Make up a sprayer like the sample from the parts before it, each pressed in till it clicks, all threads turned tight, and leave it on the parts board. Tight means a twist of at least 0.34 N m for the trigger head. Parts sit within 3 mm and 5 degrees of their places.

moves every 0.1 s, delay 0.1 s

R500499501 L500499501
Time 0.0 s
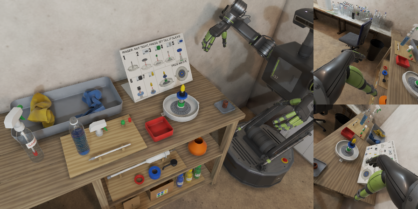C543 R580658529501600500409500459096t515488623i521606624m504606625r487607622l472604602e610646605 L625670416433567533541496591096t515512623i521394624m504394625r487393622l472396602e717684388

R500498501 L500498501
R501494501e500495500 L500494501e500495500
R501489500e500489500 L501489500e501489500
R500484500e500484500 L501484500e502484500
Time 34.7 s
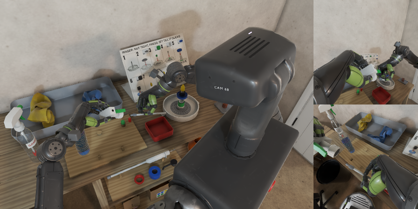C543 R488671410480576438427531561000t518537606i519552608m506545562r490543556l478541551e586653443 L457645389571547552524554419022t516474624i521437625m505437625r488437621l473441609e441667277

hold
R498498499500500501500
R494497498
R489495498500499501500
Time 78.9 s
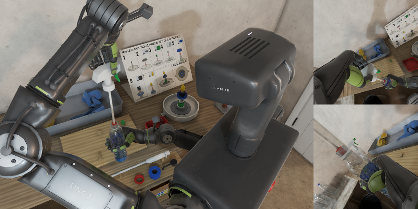C543 R458681380427514433432500574014t515527622i521560624m504552624r488560620l472589609e580702387 L466598386504600504560501420022t519473624i522435626m504437625r488439621l473440609e441585308

R501506499499500499500 L500530501500477500500e505492501
R501505499 L500530501500475500500e508489504
R501505499 L499531500500474500500e512485506
R501506499 L499531500500472500500e516482508
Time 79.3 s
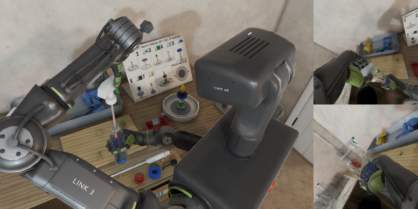C543 R458684380427514433432501574014t515527622i521560624m504552624r488560620l473589609e581702387 L465612387503600505583500444022t519473624i522435626m504437625r488439621l473440609e442583309

R501506499 L499530500500471500500e519481512
R502506500t503527491i499485495m501492497r500499500l500499500 L498530499500470500500e520484516
R501505500 L498530499501469500500e522486519
R501505499 L498531498501467501500e519494524
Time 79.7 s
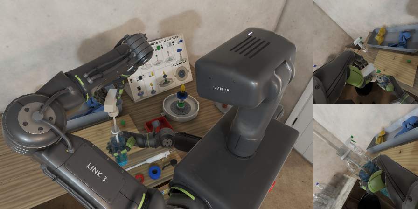C543 R458688380427514433432501574014t515527622i521560624m504552624r488560620l473589609e582702387 L464626387501600505599500483022t519473624i522435626m504437625r488439621l473440609e450576314

R501505499l500499500 L498529498500468501500t499469488m500509496r500504499e514504527
R501505499 L499523498500475500500
R500502499 L500515498500483500500
L500506498500491500500
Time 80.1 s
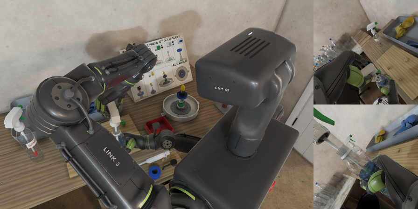C543 R458690380427514433432502574012t516528621i520560623m504552624r488560621l473587609e583702388 L463639387498600505596501527022t519473624i522435626m504437625r488439621l473440609e456576324

hold
hold
R501499499
L500499499
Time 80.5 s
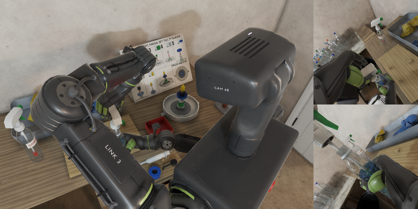C543 R458690380427514433432501574012t516528621i520560623m504552624r488560621l473587609e583702388 L462641386497600505594501535022t519473624i522435626m504437625r488439621l473440609e456577325

hold
hold
L500500499
hold
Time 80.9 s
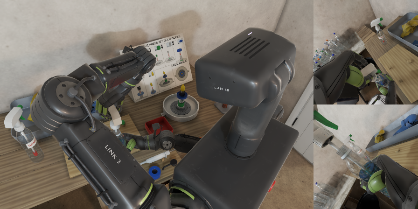C543 R458691380427514433432502574012t516528621i520560623m504552624r488560621l473587609e583702388 L462641387497600505594501534022t519473624i522435626m504437625r488439621l473440609e456577325

L500499499
hold
hold
L500501499
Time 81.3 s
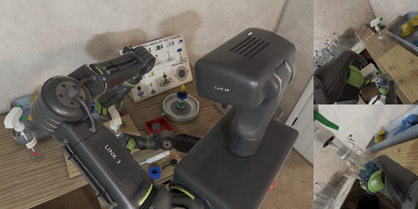C543 R458691380427514433432502574012t516528621i520560623m504552624r488560621l473587609e583702388 L462641387497600505594501534022t519473624i522435626m504437625r488439621l473440609e456577325

L499503499
L499506500500500499500
L498508500
L499509500
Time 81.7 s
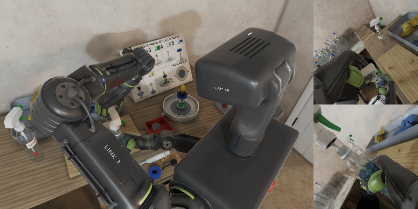C543 R458691380427514433432502574012t516528621i520560623m504552624r488560621l473587609e583702388 L462643387498600505594500534022t519473624i522435626m504437625r488439621l473440609e455578326

L500508499
L501507499
L501506499500500500500
L501504499
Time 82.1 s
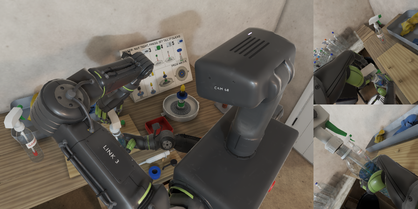C543 R458691380427514433432502574012t516528621i520560623m504552624r488560621l473587609e583702388 L461647387498600505594500534022t519473624i522435626m504437625r488439621l473440609e454580327

L501503499
hold
hold
L501501498
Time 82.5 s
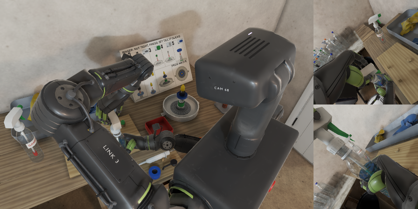C543 R458691380427513433432502574012t515528621i520560623m504552624r488561621l473587609e583702388 L461648387498600505594500534022t519473624i522435626m504437625r488439621l473440609e454581327

hold
Lr501505498
L501498499
L501496499
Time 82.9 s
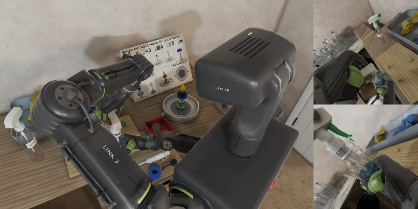C543 R458691380427513433432502574012t514528621i520560623m504552624r488561621l473587609e583702388 L461648387498600505594500534022t519473624i522435626m504437625r488439621l473440609e454581327

L502495499
L503496499
L503499499
L502503499
